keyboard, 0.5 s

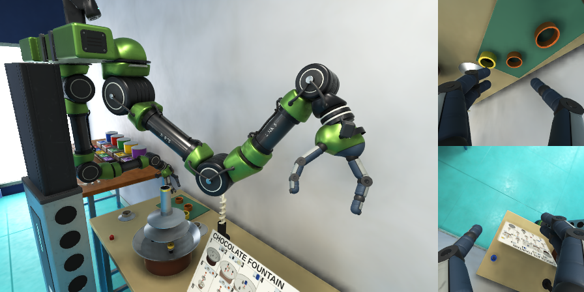R 207 216 422, -31 85 -42, -93 -19 32, 97, tips 0 -58 146, 12 56 147, -12 56 147. L -251 660 1356, 47 87 -12, 25 0 97, 66, tips 0 42 145, 12 -42 147, -12 -41 147. Base. Camera 810, 1 28 96, 100 -2 0

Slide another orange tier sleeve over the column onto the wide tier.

L> d1 f60 w53 q2 j1
